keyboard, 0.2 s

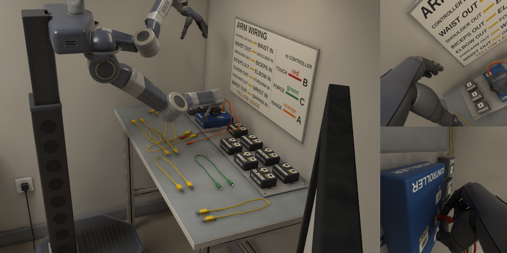R 153 781 1820, 53 63 56, -73 1 68, 1, tips 15 34 106, 18 56 110, 7 45 63, -11 43 55, -22 42 50. L 33 425 1867, 0 100 0, -93 0 -37, 96, tips 15 12 123, 21 -106 124, 4 -106 125, -13 -107 122, -28 -104 102. Base. Camera 1637, 1 43 90, 100 -3 0

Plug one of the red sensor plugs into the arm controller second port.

R> r3 s1 z3 thumb 0 -4 1 index 0 5 0
